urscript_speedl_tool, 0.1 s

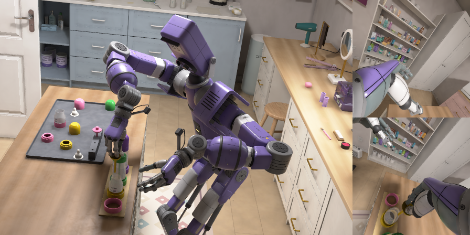R -133 953 1516, 0 100 0, -42 0 -91, 4, tips 16 36 124, 24 55 125, 6 57 125, -10 43 56. L -23 898 1284, -91 42 -5, -6 0 100, 80, tips 15 1 124, 24 -94 125, 6 -94 125, -10 -41 66. Base. Camera 1155, 5 46 89, 99 -10 0

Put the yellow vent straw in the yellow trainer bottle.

speedl(in_tool([0.013, 0.006, -0.003, 0.00, 0.00, 0.00]), a=5) # right
rq_move(255) # right
set_thumb([0.000, 0.000, 0.000]) # right
set_index([0.000, 0.000, 0.000]) # right
set_middle([0.000, 0.000, 0.000]) # right
set_ring([0.000, 0.000, 0.000]) # right
speedl(in_tool([0.000, 0.000, 0.000, 0.00, 0.00, 0.00]), a=5) # left
rq_move(42) # left
set_thumb([0.000, 0.000, 0.000]) # left
set_index([0.000, 0.000, 0.000]) # left
set_middle([0.000, 0.000, 0.000]) # left
set_ring([0.000, 0.000, 0.000]) # left
set_base([0.000, 0.000, 0.00])
